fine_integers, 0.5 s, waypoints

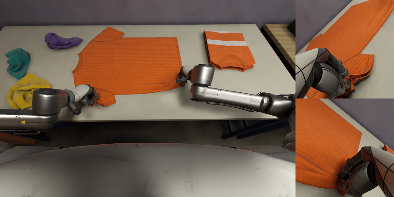R 535 -196 842, 2 0 -100, 100 2 2, 0, tips 18 46 132, 26 61 135, 6 61 134, -11 57 131. L 406 283 856, 1 -1 -100, -94 33 -2, 0, tips 19 -49 132, 24 -63 135, 6 -59 134, -11 -57 131. Base. Head 0 62. Camera 118 1 1430, 47 0 -88, 0 -100 0
53545,-19622,84244,21959,22296,172,0,1794,4572,13195,2632,6055,13456,588,6098,13410,-1084,5718,13134,40575,28287,85585,-18152,25552,-239,0,1853,-4916,13169,2431,-6305,13533,617,-5930,13396,-1083,-5670,13133,0,0,0,-17,10829

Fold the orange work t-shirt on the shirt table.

54137,-19572,85899,22076,22416,-88,42,2093,7268,11899,2227,4405,12738,563,5262,13020,-1184,5616,13133,43240,28283,90003,-18867,25196,2,0,2056,-7261,11931,2147,-4362,12690,596,-5241,13065,-1085,-5693,13131,-6,0,3,-21,10824
